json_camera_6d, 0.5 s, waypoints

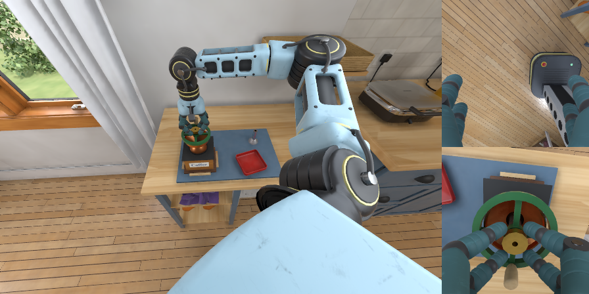R -94 -67 563, -1 64 77, -99 13 -12, 17, tips 18 -16 131, 19 17 131, -19 16 131, -19 -17 131. L -458 331 154, 0 65 76, 70 -55 46, 112, tips 19 66 131, 19 -66 131, -19 -66 131, -19 66 131. Base. Head -46 50. Camera 1377, 0 -65 -76
{"right": {"position": [-0.094, -0.067, 0.563], "rotation": [0.172, 0.756, -0.632, -0.985, 0.128, -0.116], "gripper": 0.017, "thumb": [0.018, -0.016, 0.131], "index": [0.019, 0.017, 0.131], "middle": [-0.019, 0.016, 0.131], "ring": [-0.019, -0.017, 0.131]}, "left": {"position": [-0.458, 0.331, 0.154], "rotation": [-0.717, -0.532, 0.450, 0.697, -0.547, 0.463], "gripper": 0.112, "thumb": [0.019, 0.066, 0.131], "index": [0.019, -0.066, 0.131], "middle": [-0.019, -0.066, 0.131], "ring": [-0.019, 0.066, 0.131]}, "base": [0.000, 0.000, 0.000], "head": [-0.800, 0.867]}

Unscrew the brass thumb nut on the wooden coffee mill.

{"right": {"position": [-0.094, -0.067, 0.562], "rotation": [0.141, 0.759, -0.635, -0.990, 0.102, -0.097], "gripper": 0.011, "thumb": [0.018, -0.011, 0.131], "index": [0.019, 0.012, 0.131], "middle": [-0.019, 0.011, 0.131], "ring": [-0.019, -0.013, 0.131]}, "left": {"position": [-0.458, 0.331, 0.154], "rotation": [-0.717, -0.532, 0.450, 0.697, -0.547, 0.464], "gripper": 0.112, "thumb": [0.019, 0.066, 0.131], "index": [0.019, -0.066, 0.131], "middle": [-0.019, -0.066, 0.131], "ring": [-0.019, 0.066, 0.131]}, "base": [0.000, 0.000, 0.000], "head": [-0.800, 0.868]}
